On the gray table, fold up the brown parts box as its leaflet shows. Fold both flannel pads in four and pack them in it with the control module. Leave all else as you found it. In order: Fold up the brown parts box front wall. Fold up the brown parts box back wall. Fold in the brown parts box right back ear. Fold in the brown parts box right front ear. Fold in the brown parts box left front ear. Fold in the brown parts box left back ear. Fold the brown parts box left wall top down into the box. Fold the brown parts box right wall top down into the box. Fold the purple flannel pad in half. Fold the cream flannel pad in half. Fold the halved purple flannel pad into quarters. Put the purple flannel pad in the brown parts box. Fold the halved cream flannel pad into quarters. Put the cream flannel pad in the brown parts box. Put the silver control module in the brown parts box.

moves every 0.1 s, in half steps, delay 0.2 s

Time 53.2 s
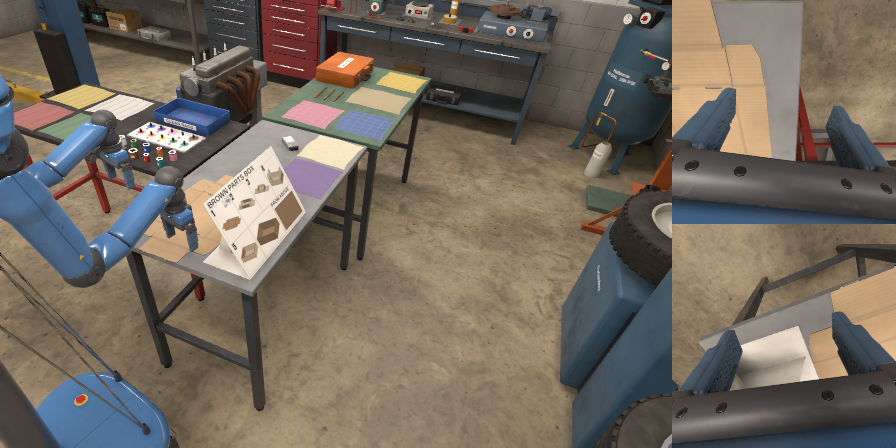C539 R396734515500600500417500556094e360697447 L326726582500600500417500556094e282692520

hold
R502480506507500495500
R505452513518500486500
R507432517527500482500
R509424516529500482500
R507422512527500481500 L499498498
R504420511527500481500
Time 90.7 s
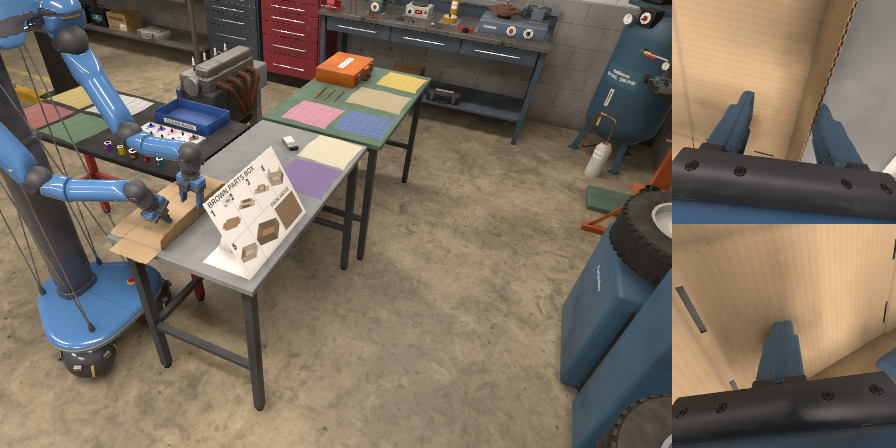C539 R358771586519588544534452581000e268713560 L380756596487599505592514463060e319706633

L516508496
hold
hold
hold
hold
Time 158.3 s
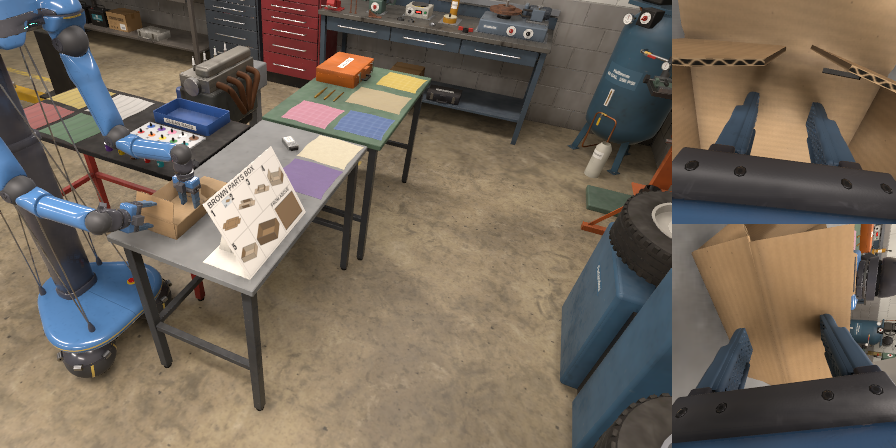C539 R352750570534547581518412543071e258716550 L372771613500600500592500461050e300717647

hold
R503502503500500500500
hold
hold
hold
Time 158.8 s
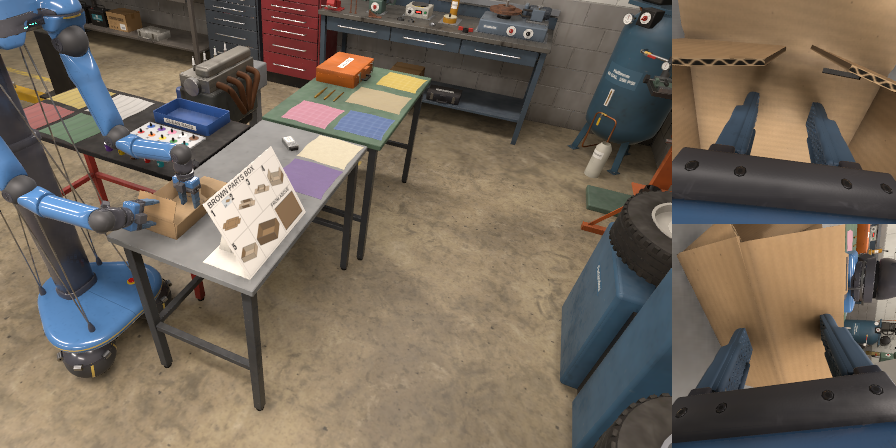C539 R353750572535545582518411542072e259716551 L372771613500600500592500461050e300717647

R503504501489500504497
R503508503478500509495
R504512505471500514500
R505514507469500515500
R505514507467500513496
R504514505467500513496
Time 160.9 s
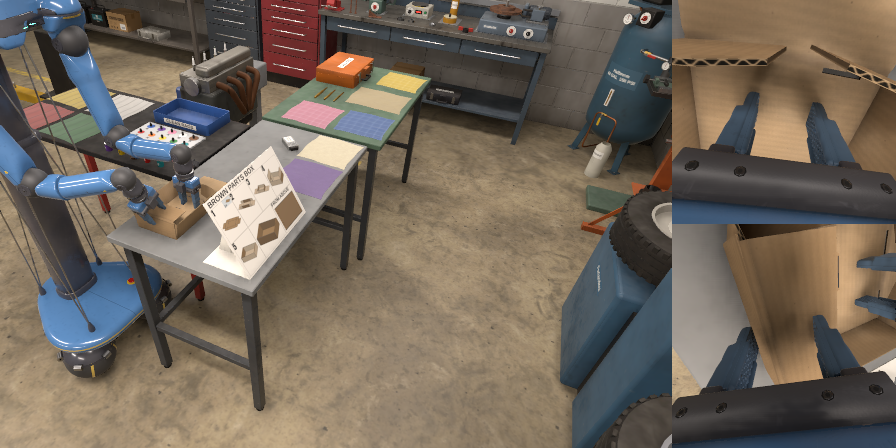C539 R354755574517590539536457583057e267714558 L372771613500600500592500461050e300717647

R500498494515500494500
hold
hold
R503506501487500505497
R503510501476500510495
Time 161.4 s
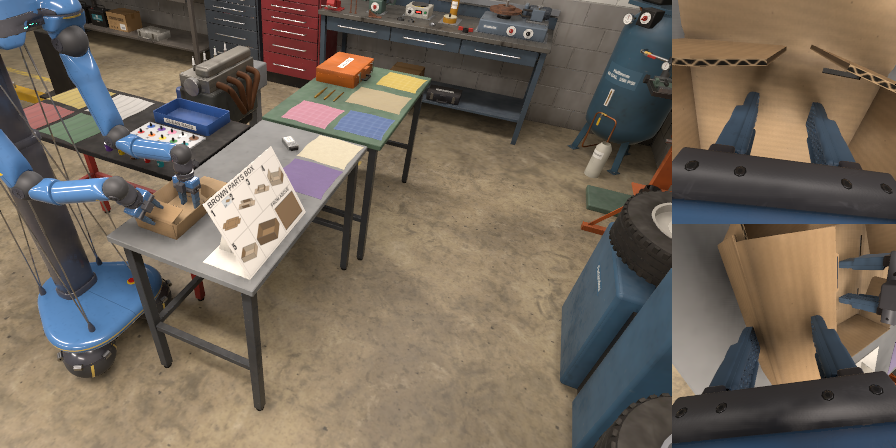C539 R354754572522583551533445577055e263715555 L372771613500600500592500461050e300717648

R503512503473500513500
R503516501473500513494
R501518497472500511500
R501520497474500510494
R501520497478500511500
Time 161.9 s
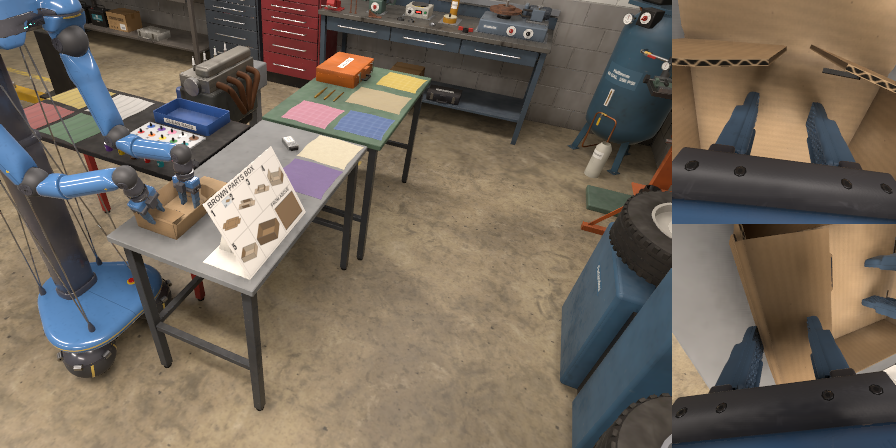C539 R354755573514593534536463585047e267714558 L372771613500600500592500461050e300717647

R499520498482500509494
R499522498486500508500
R499524496490500506500
R499524496493500505500
hold
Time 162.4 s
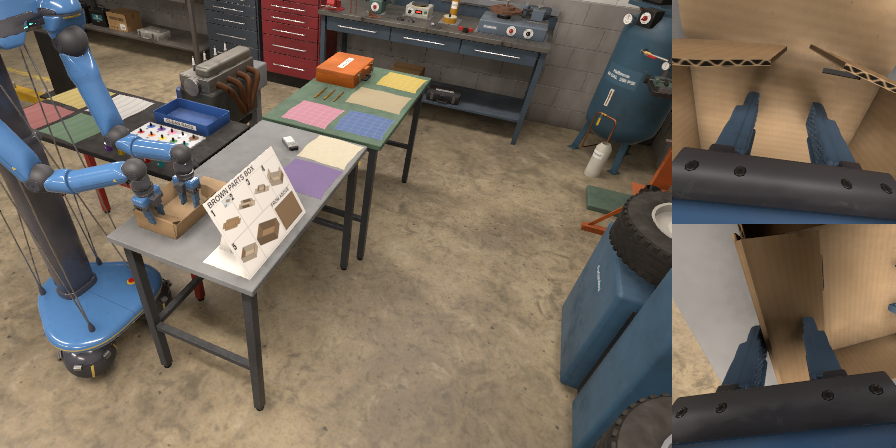C539 R354758573507599516539483591039e271712561 L372771613501600500592500461050e300717647

hold
hold
hold
hold
hold
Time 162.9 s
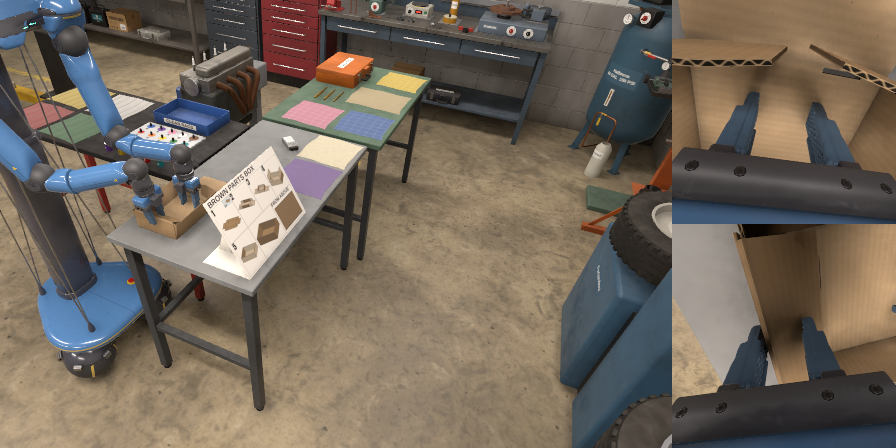C539 R354758573507599515538484591038e272712562 L372771613500600500592500461050e300717647

R499518496
hold
hold
hold
R499514498495500504497
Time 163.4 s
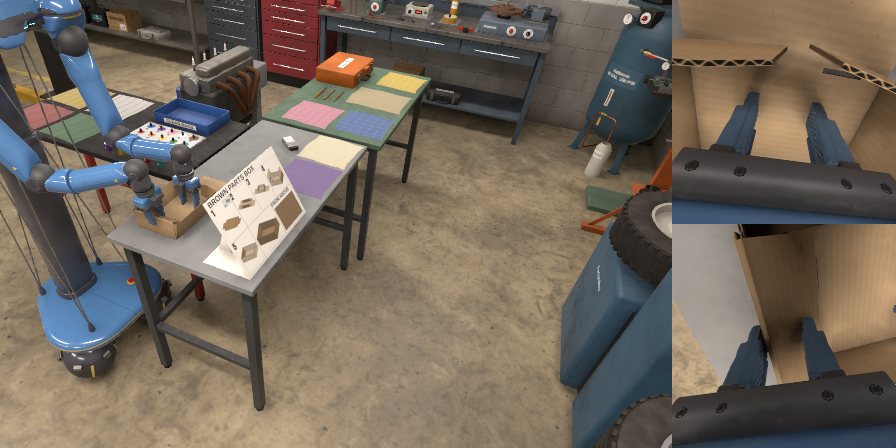C539 R354759573506599514539484591038e272712562 L372771613500600500592500461050e300717647

R500516500493500505493
R499516498490500506500
R499518498487500505490
R499518496487500505500
R498520494491500506490
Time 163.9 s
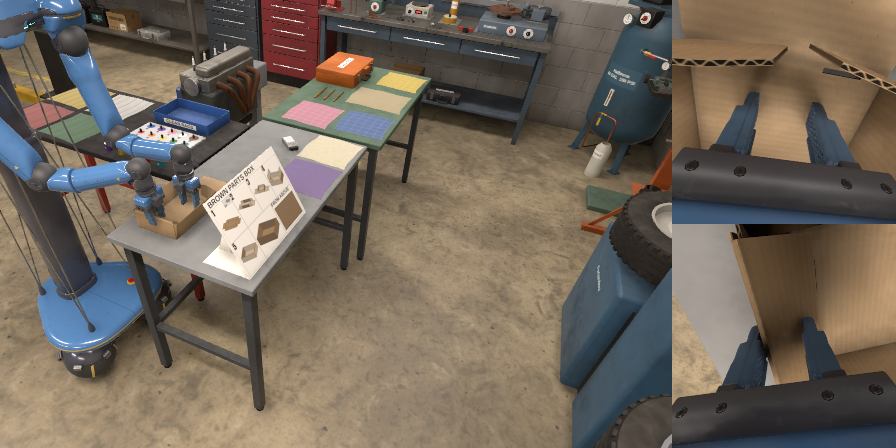C539 R354759573504599510539489592038e273711563 L372771613500600500592500461050e300717647

R497522493493500505490
R497524493493500505490
R497524493493500505500
hold
hold
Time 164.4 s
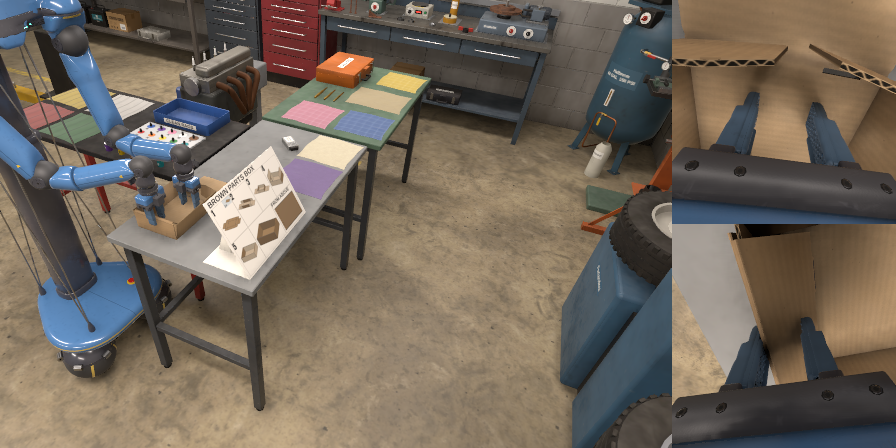C539 R354760572502600504539495592035e274710564 L372771613500600500592500461050e300717647

hold
hold
hold
R498522494499500503490
R498522494499500503510
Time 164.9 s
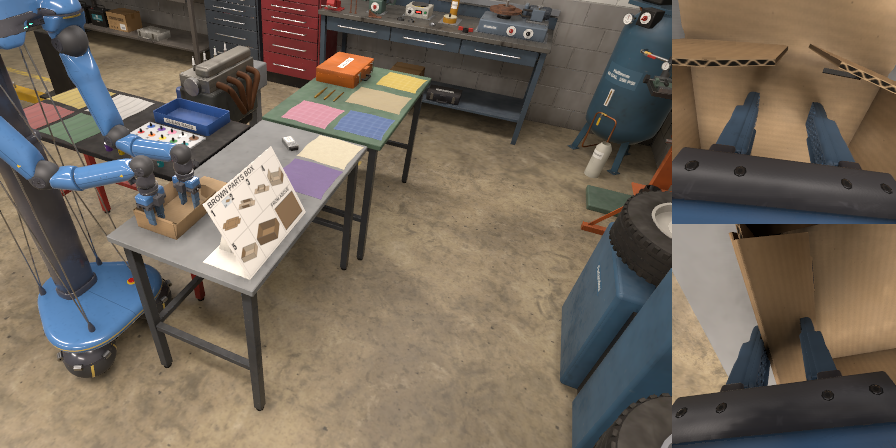C539 R354760572502600502539497592034e274710564 L372771613500600500592500461050e300717647

R499516498504500500505
R501504504514500497509
R503498507517500495500
R505496507516500496508
R504494505513500495500
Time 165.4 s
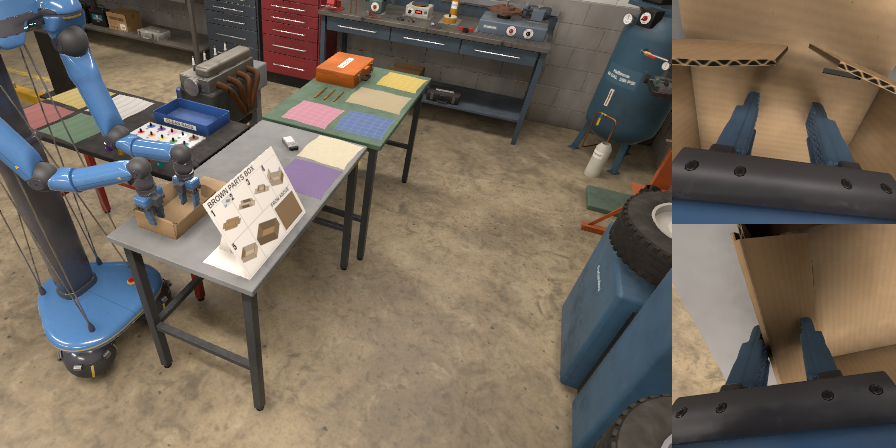C539 R354760573504599509539490592039e273711563 L372771613500600500592500461050e300717647

R505494507511500496500
R504498505507500497500
hold
hold
hold
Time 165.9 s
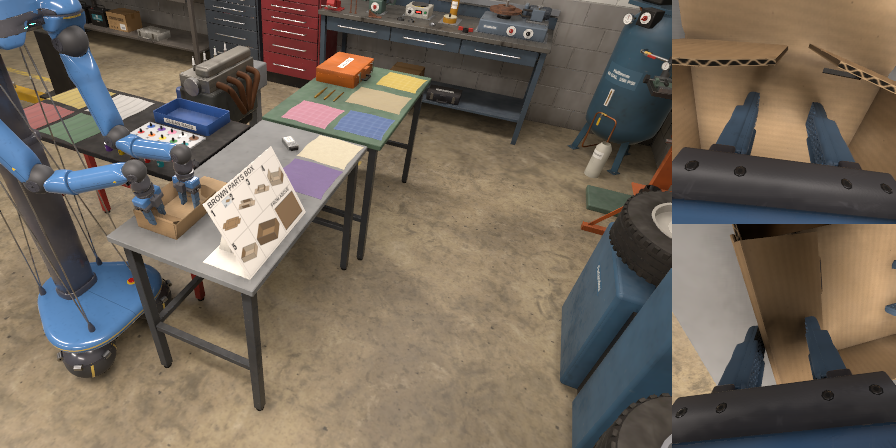C539 R354758574508598519538480590044e271712561 L372771613500600500592500461050e300717648

hold
R503502503494500502497
R504504505489500504494
R504506505489500504500
R503508503491500506490
R503512501493500505500
R503512503494500502492 L498514501
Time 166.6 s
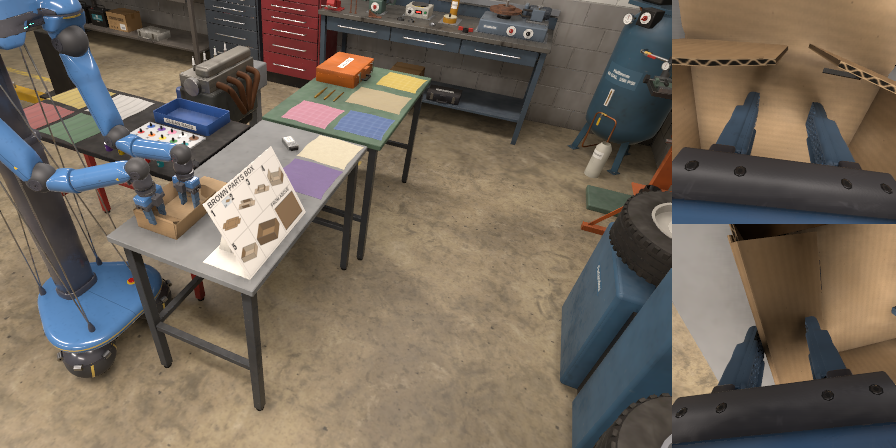C539 R354759574506599513539485591044e272711563 L372771613500600500592500461050e300717648

R503514503496500501500
R504516505496500501500
hold
hold
R503514503499500503494
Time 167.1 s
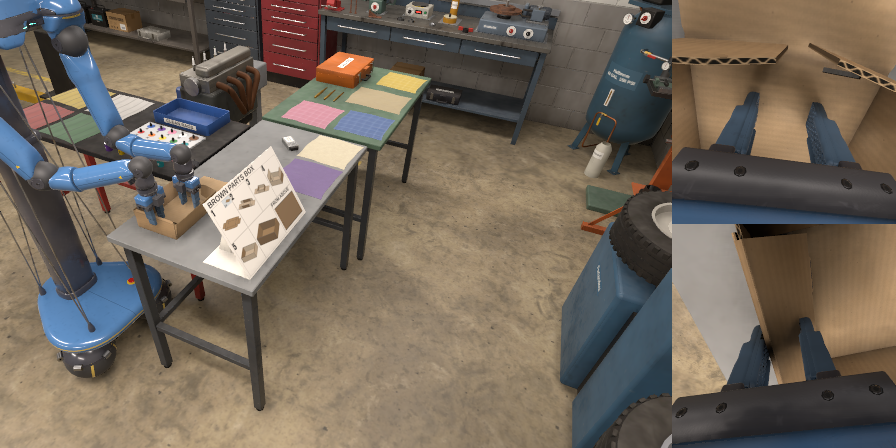C539 R354760572503600505539494592033e274711564 L372771613501600500592500461050e300717647

R503516501497500503490
R503518501494500502500
R502520499493500503490
R501522497493500505490
R501524497491500506500
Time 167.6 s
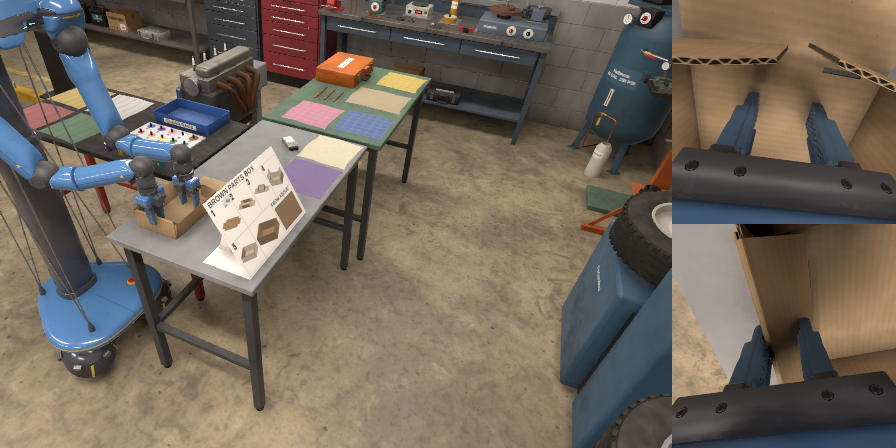C539 R354760572501600503539497592030e274710564 L372771614501600500592500461050e300717647

hold
hold
L497480499501500502505
L496446500501500502511
L503422503499500498500
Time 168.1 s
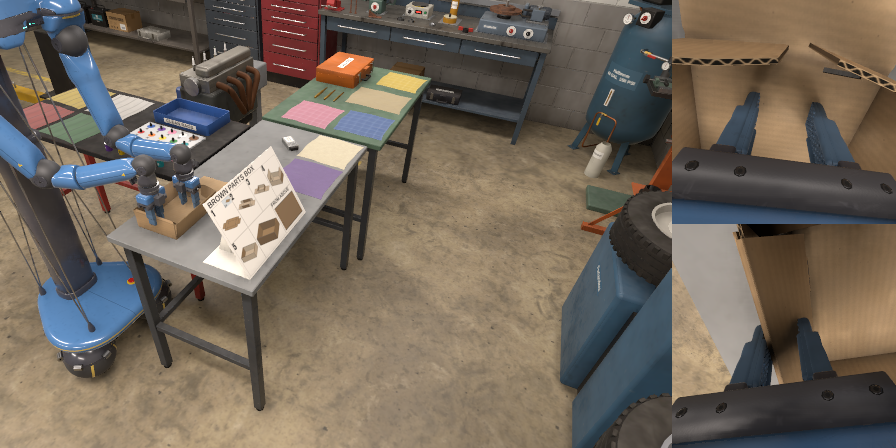C539 R353760572500600499539501592029e275710565 L372771614501600500592500461049e300717647

L508420510499500496508
L516434524499500496500
R500522500498500501490 L521454537499500498500
L526478550
L529496557501500504500
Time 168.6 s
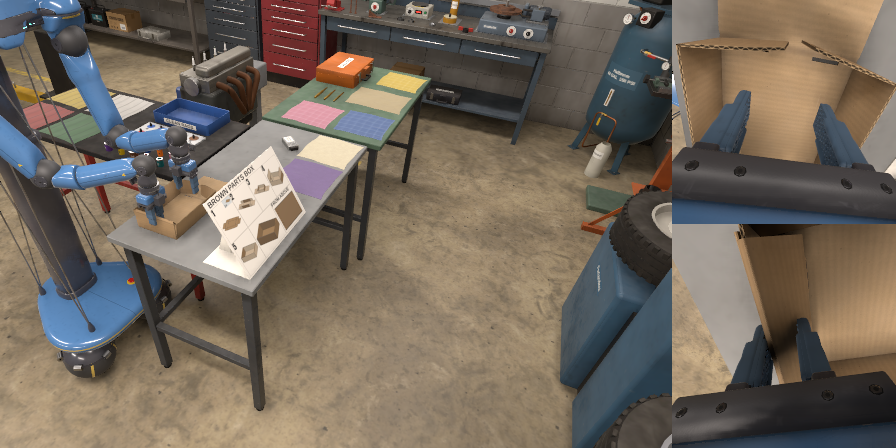C539 R353760572500600498539502592028e275710565 L372753616503600500592497461066e301717648

L519504537
L509502511
L504502500
hold
hold
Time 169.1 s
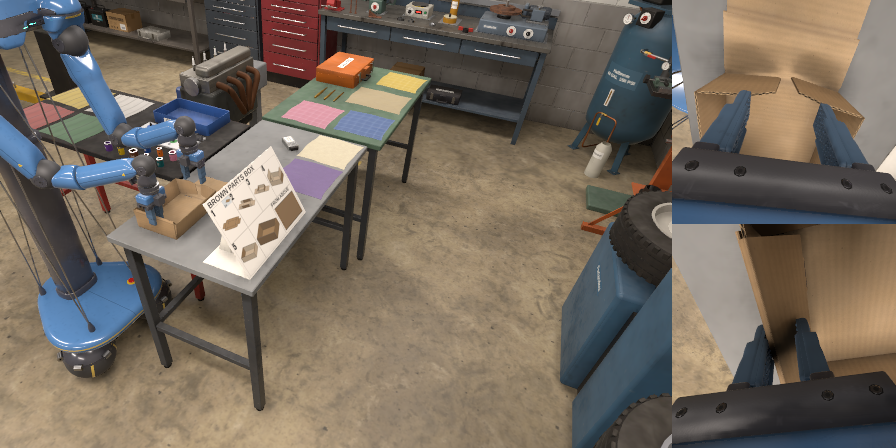C539 R353760571500600498539502592026e275710565 L376750626502600500592498461066e304716650

hold
hold
L504504500
R503522503501500502504 L507504501
hold
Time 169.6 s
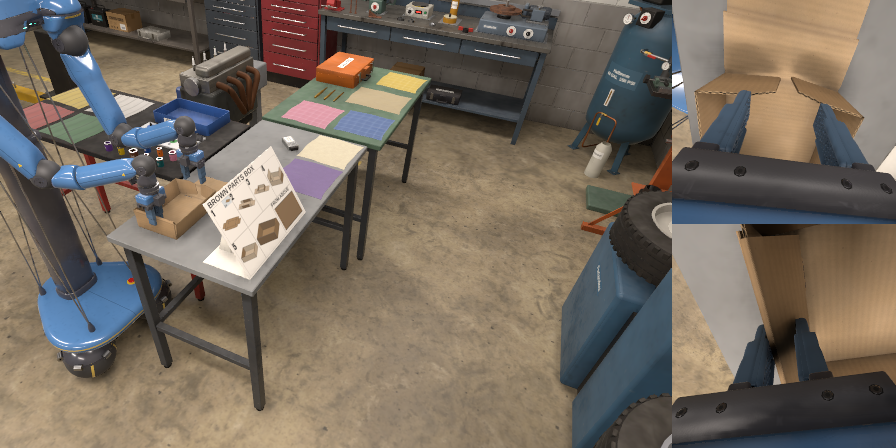C539 R353760571500600498539502592025e275710565 L376749626502600500592498461066e304716650

hold
R501522502499500503504
hold
hold
hold
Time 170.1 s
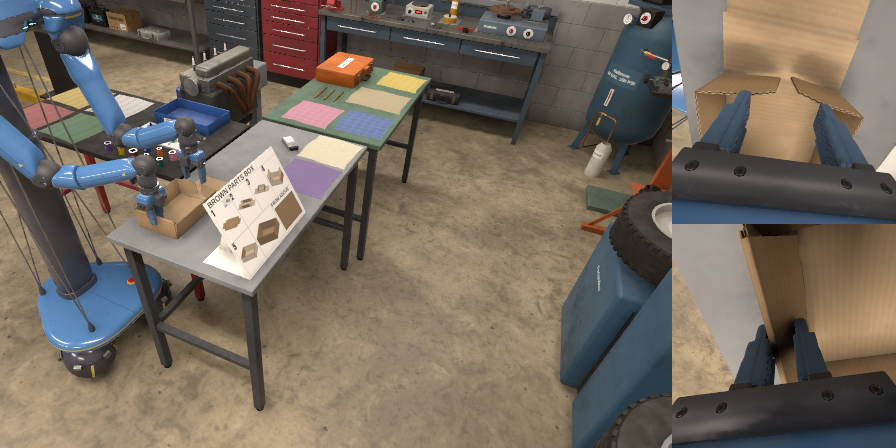C539 R354760571499600498539502592024e275710565 L377750627502600500592498461066e304716650

hold
hold
hold
L507516506499500503500
L508526510500500504497
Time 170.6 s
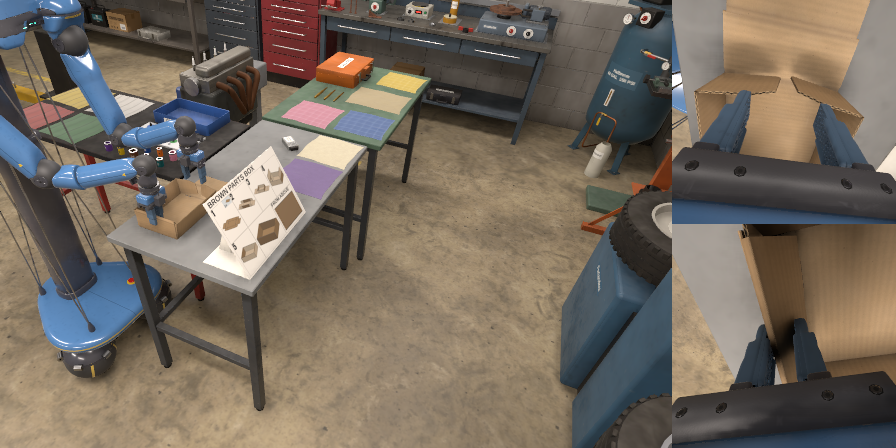C539 R354760571499600498539503592023e276710565 L377750626502600500592498461066e304716650

L507522508
L505512502
L504510500
L504510499500500500496
L504514500
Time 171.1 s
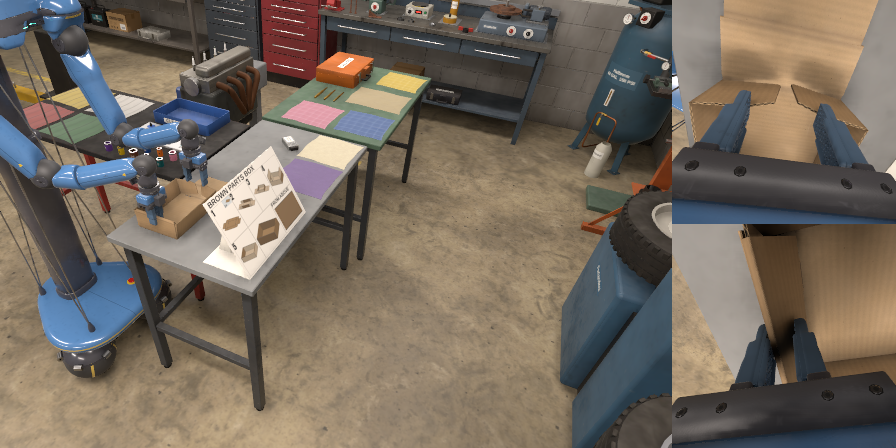C539 R353760571499600497539503592023e276710565 L377753628500600500592500461064e304716650

L504516500
L504518500
L503522501501500502497
L503524501
L503524501
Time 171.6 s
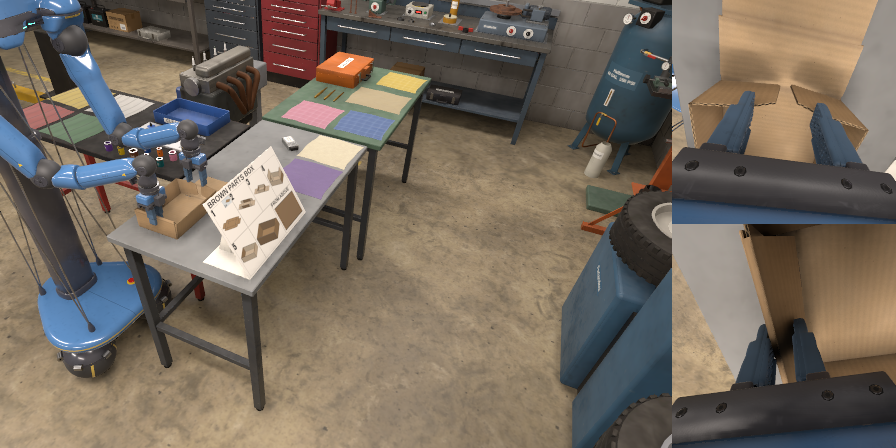C539 R353760571499600498539503592022e276709565 L377754628501600500592499461059e304716650

L503524501
hold
L503524501500500504500
hold
R501522504500500500504
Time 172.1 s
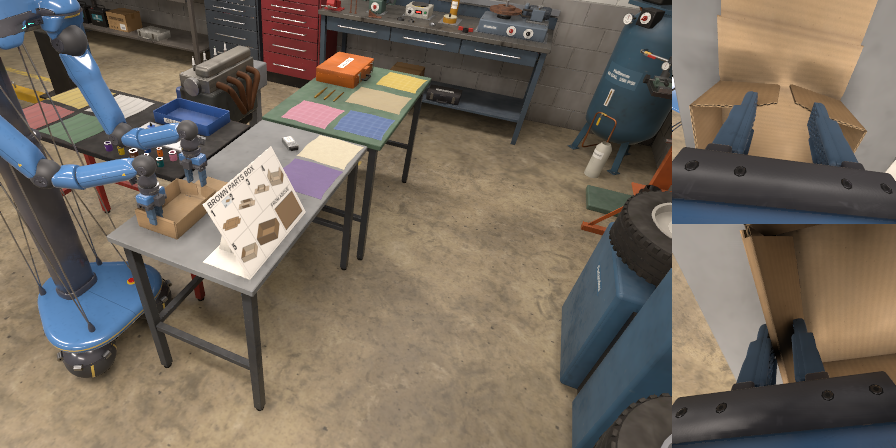C539 R353760571499600497539503592021e276709565 L377754628502600500592499461054e304716650

R501522504504500499500
R501520502506500500490
R502510499
R501506497
R502506499500500500492
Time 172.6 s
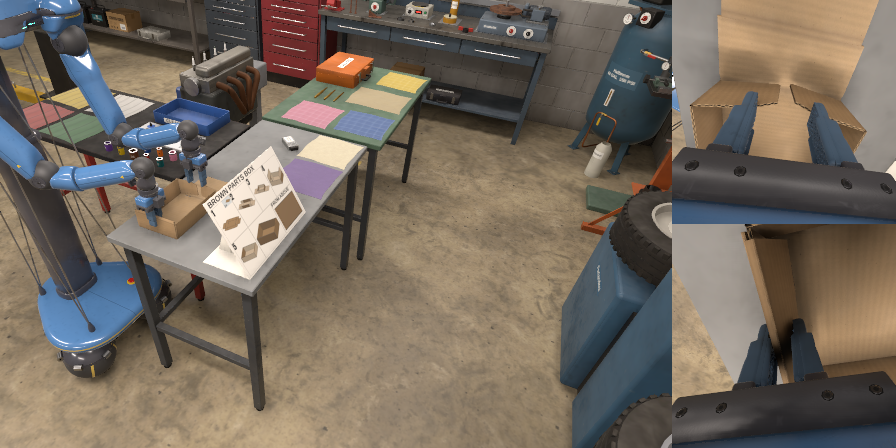C539 R353762571500600499539501592020e274710564 L377754628501600499592499461053e304716650

R501506497
R502506495
hold
R502506495497500503500
hold
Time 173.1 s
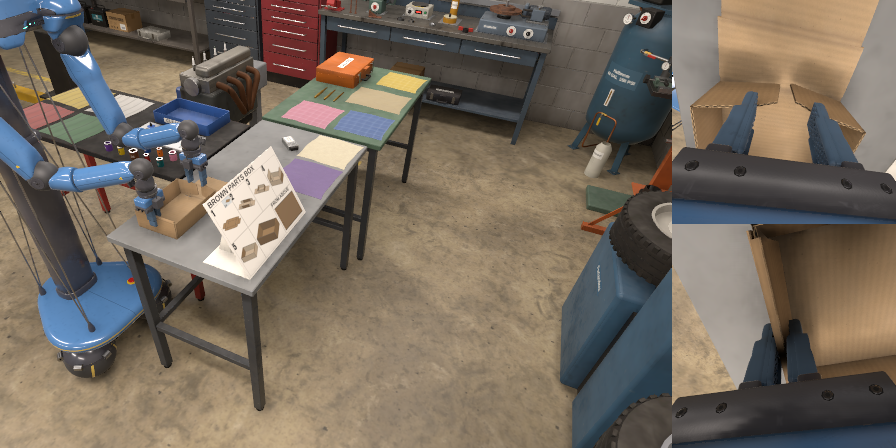C539 R353762570501600501539498592013e273711564 L377754628501600499592499461053e304716651

hold
hold
R503504497499500503510
R504502499499500503508 L501520497
R504502500
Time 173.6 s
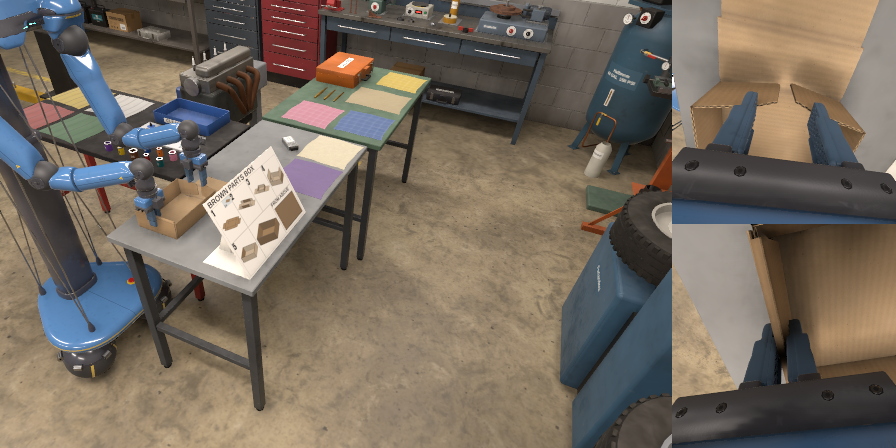C539 R353762570501600501539499592013e273711564 L378754628501600499592499461054e304716651

R507506501
R504516500 L501518497
R504526500
R504532499
R503530497500500500491
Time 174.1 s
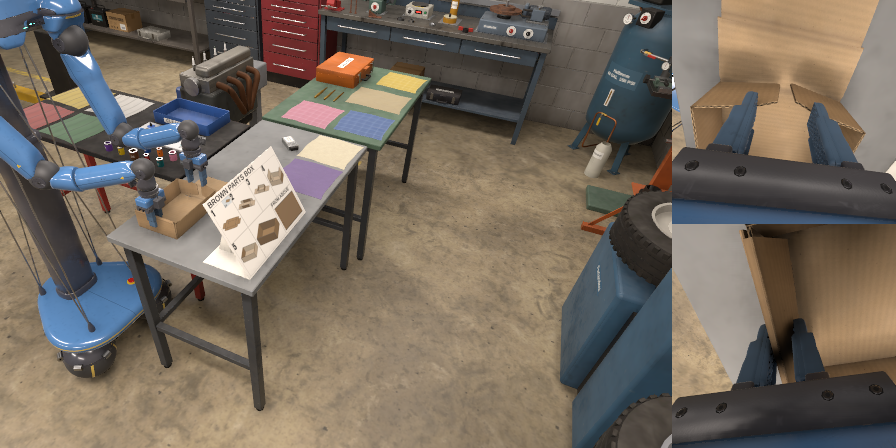C539 R353762571500600500539500592021e274710564 L378754628501600500592499461053e304716650

R503522497
R503516501500500500492
R502514499499500503492 L501518497
R502512499501500502493
R502512499500500500493
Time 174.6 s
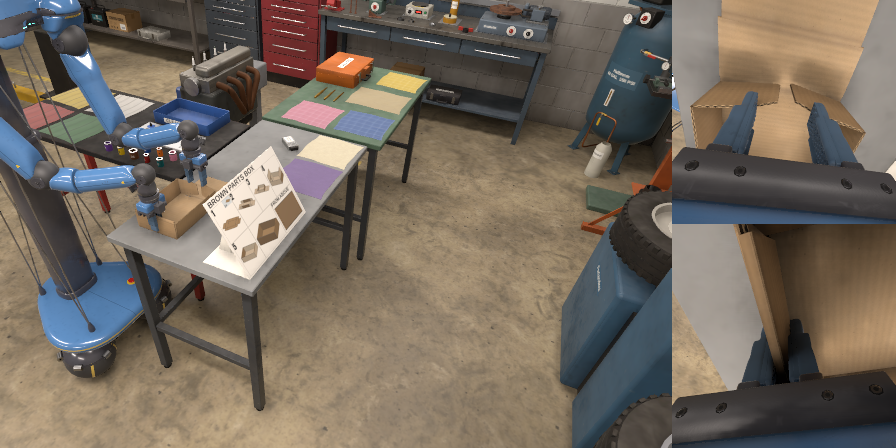C539 R353767570501600500539499592014e274710564 L377754628501600500592499461053e304716650

R502512499498500501493
hold
hold
hold
hold
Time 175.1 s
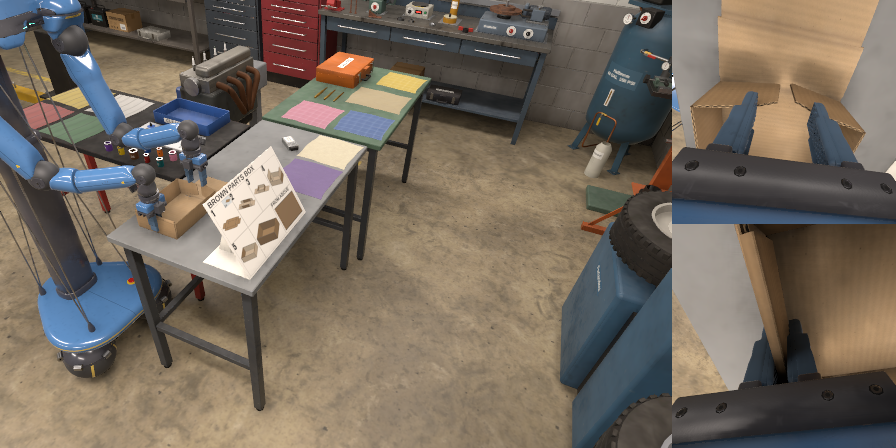C539 R353768570500600500539500592013e274711564 L377754628501600500592499461053e304716650

hold
hold
hold
hold
R503516501
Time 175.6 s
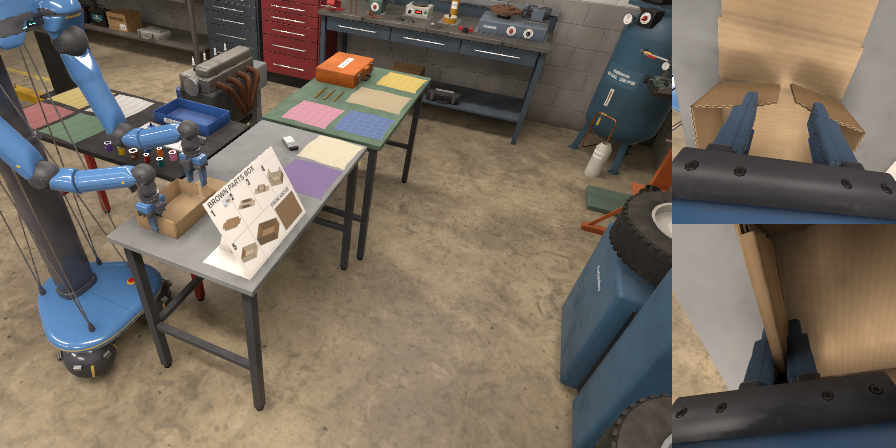C539 R353768570500600500539500592013e274711564 L377754628501600500592499461053e304716650

R503520501
R503524501
R503526501
R502530499501500502500
R500532500
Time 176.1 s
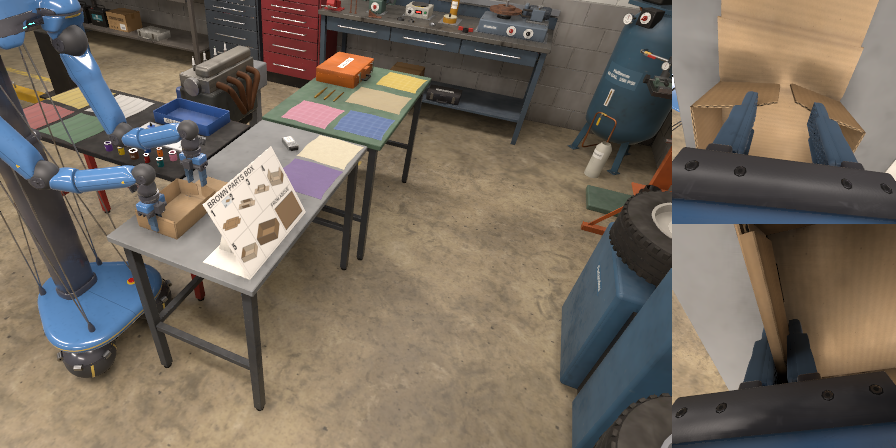C539 R353768570501600500539500592013e274710564 L377754628501600500592499461053e304716650

R500530500
R501528502
hold
hold
hold
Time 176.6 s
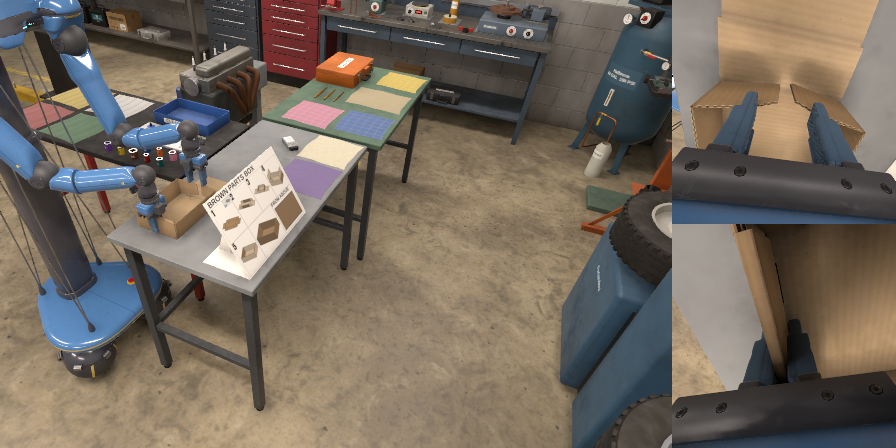C539 R353769570501600500539500592013e274710564 L377754628501600500592499461053e304716650

R501518502
R500512500501500502510
R501508502501500502505
R501502502501500502511
R501500502
R503496501501500502506
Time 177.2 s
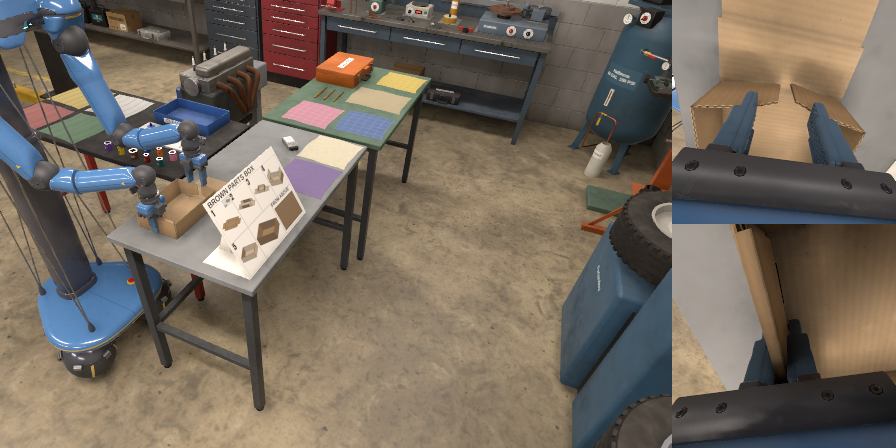C539 R353769570501600499539500592013e273711564 L377754628501600500592499461053e304716650

R504492500
R504488500
R504488500
R504490499
R504494499
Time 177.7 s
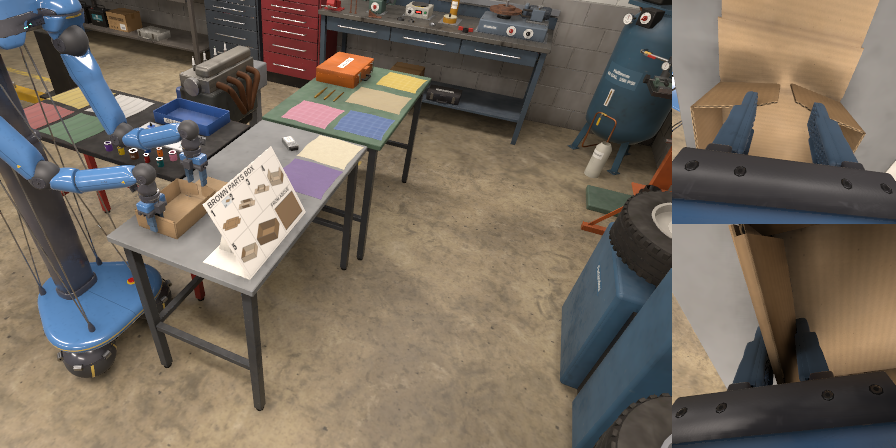C539 R353767571500600500539500592026e274711564 L378754628501600499592499461053e304716651

hold
hold
hold
R501494497500500500494
R501486497
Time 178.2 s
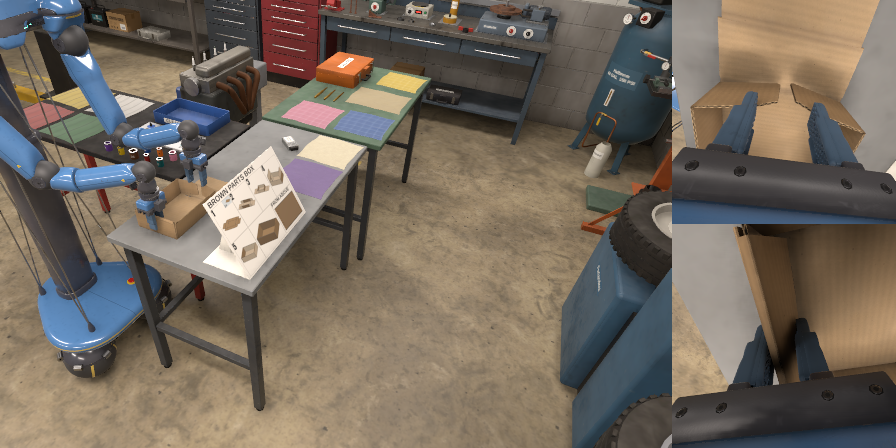C539 R353765571500600500539500592026e274710564 L378754628501600500592499461053e304716650

R502480495
R502478495
R503478497
R502482499501500502496 L499516498
R502490499
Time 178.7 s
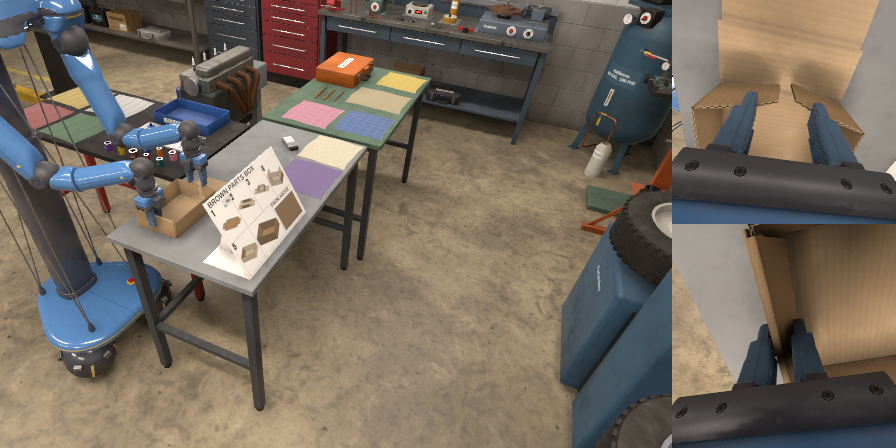C539 R353761570501600500539500592020e274711564 L378754628501600499592499461054e304716650

R502496499
R502500499498500501497
hold
hold
R502500499500500500494
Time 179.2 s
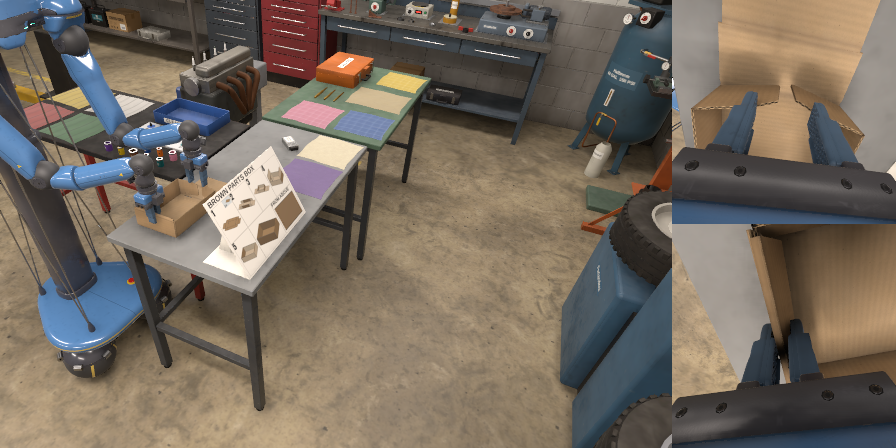C539 R353758570500600500539500592015e274710564 L378755628500600500592499461054e304716650

hold
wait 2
R502502499500500500496
R502502499500500500504
hold
hold
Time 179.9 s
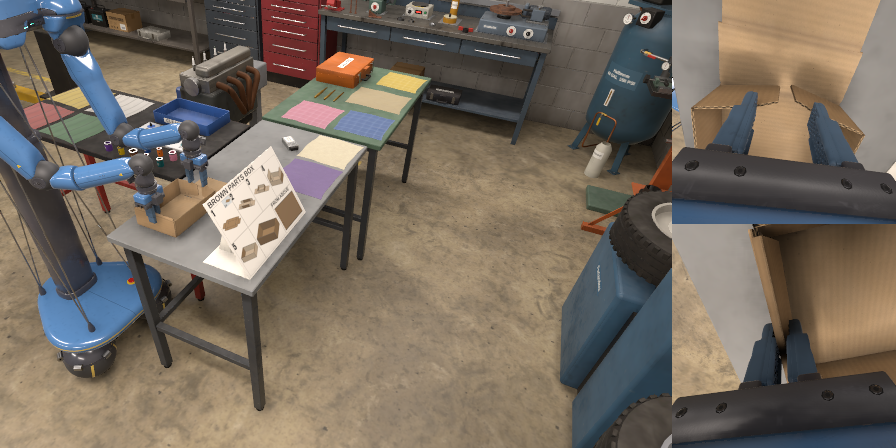C539 R353758570500600500539499592013e274710564 L378755628501600500592499461054e304716650

R502504499498500501508
R504508499498500501510
R504510499
R504510499499500498509
R505508496496500491500
R509510494491502482500
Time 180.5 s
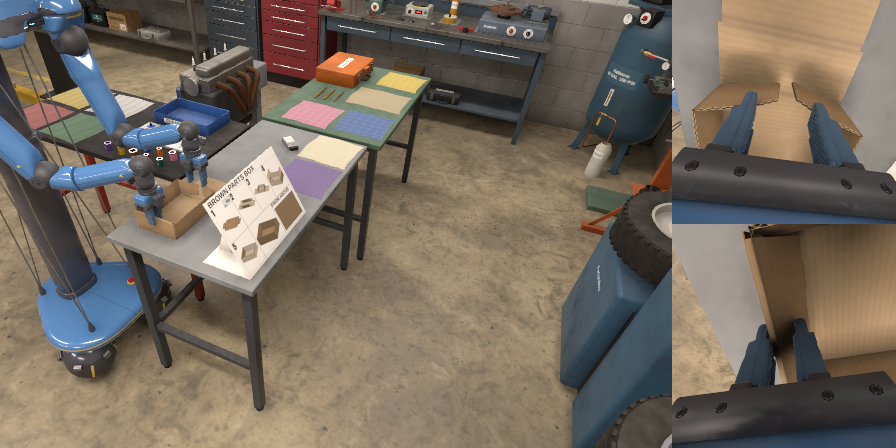C539 R353759570501600500539500592024e274710564 L378754628501600500592499461054e304716650

R511512496488502477500
R511512496488500475500
R511512496488500475503
R512512497490500474500
R509512496490500476500
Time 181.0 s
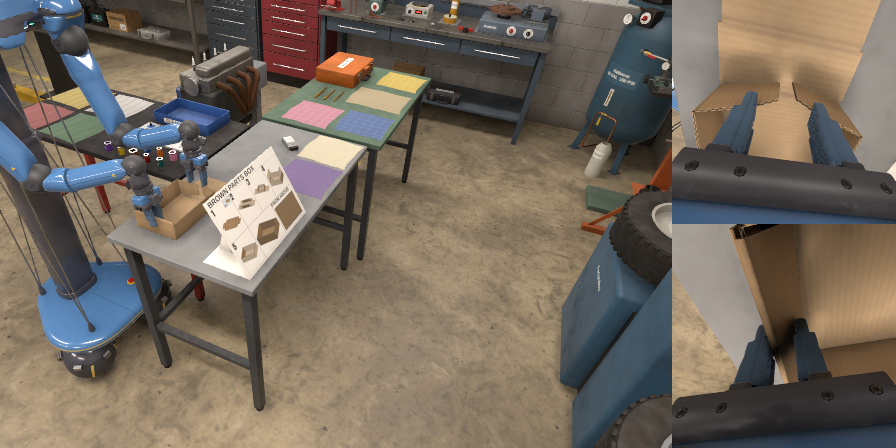C539 R355761569517598493540500592024e266714565 L378755628501600500592499461054e304716650

R507514497491500478500
R510514498490500480500
R510516498490500480500
R508516499492500480503
R506514500492500480500
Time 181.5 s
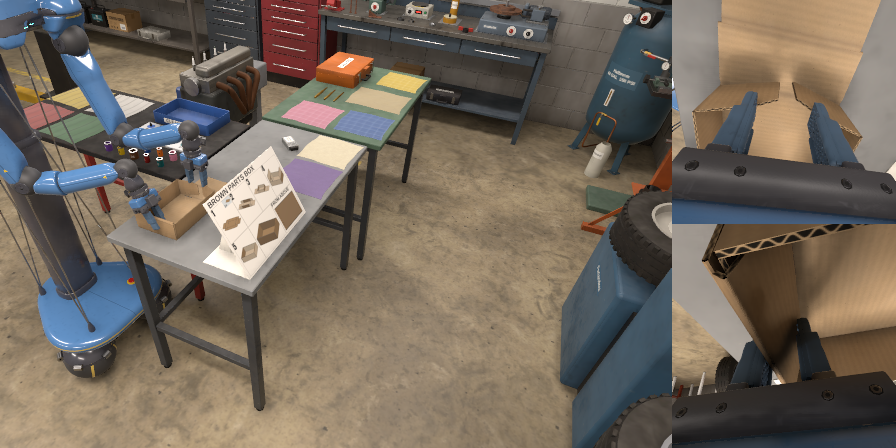C539 R357764569540590483540500592028e256717565 L378755628500600500592499461054e304716650

hold
R502504499499500496492
R503502497
R501502493500500500479
R501502491
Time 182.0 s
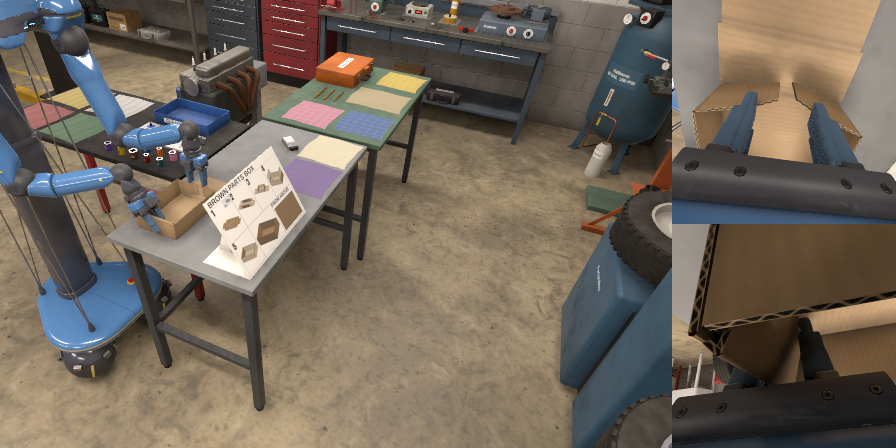C539 R358766569550584479539500592031e251719565 L378755628500600500592499461054e304716650

R499502492500500500469
R500500496
R502500499
hold
hold
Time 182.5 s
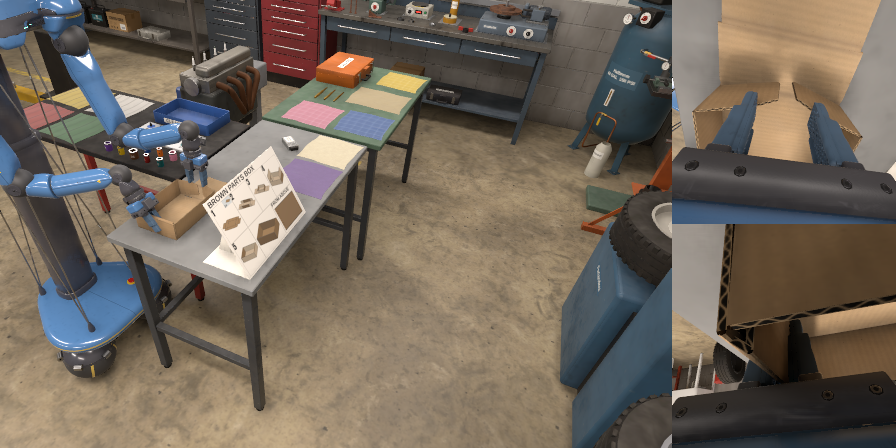C539 R357766567550584479539499592014e250719564 L378755628500600500592499461054e304716650

hold
hold
hold
hold
hold
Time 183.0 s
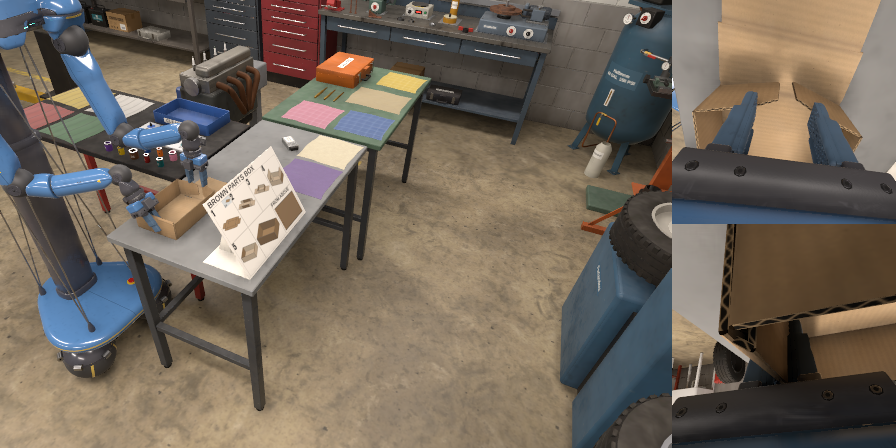C539 R357766567550584479539499592013e250719564 L378755628500600500592499461054e304716650

hold
hold
hold
hold
R502502499496500501504
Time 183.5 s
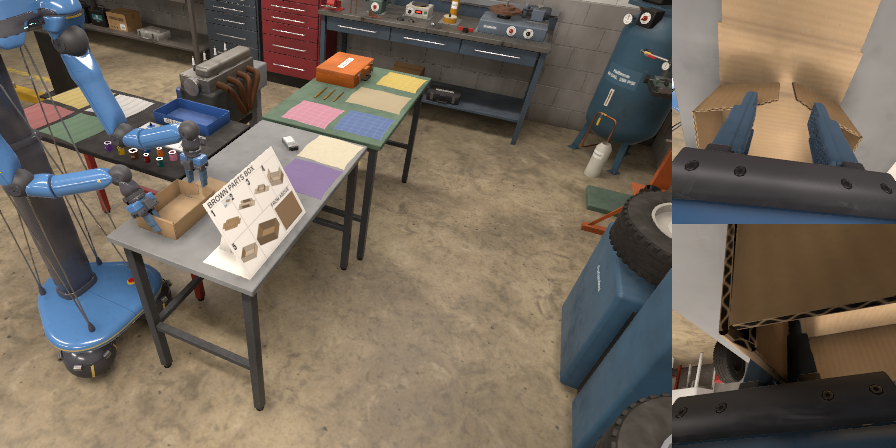C539 R357766567550584479539500592013e250719564 L378755628501600500592499461054e304716650

R501502497494500502500
R501502497493500503500
R500506496493500503500
R501510497
R501512497495502504500
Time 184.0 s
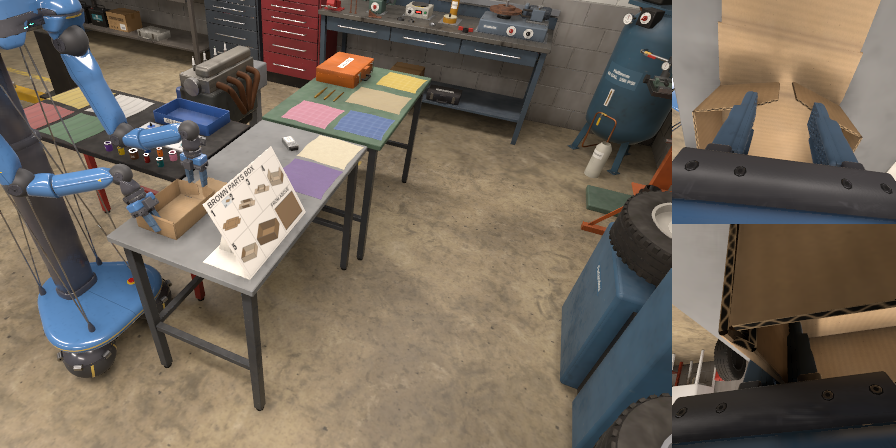C539 R357766567550584477539503592013e250719564 L378755628501600500592499461054e304716650

R501516497497502503504
R501522497
R501526497
R501528497495502504504
R501530497
